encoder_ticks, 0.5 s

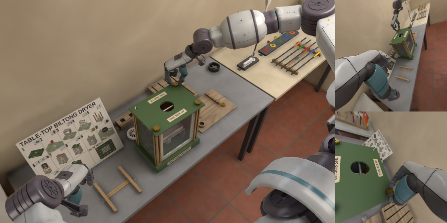R joints 107 41 -115 92 93 -35 6, 756 -115 299, -1 -1 -100, 71 71 -1, 10, tips 17 35 153, 26 75 155, 9 56 87. L joints 55 105 -50 114 122 -54 -41, 458 520 439, 0 0 -100, -70 71 0, 77, tips 21 -9 154, 30 -106 155, 6 -107 154. Torso joints 563. Base. Camera 11 572 1241, 50 -43 -75, -65 -76 0
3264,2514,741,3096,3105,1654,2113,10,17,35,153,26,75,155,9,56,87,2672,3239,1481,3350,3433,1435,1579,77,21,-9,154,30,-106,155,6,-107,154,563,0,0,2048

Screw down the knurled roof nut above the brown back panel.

3265,2513,740,3096,3102,1652,2117,16,14,33,153,30,79,155,9,56,86,2672,3239,1482,3349,3433,1434,1579,77,21,-9,154,30,-106,155,6,-107,154,563,0,0,2048
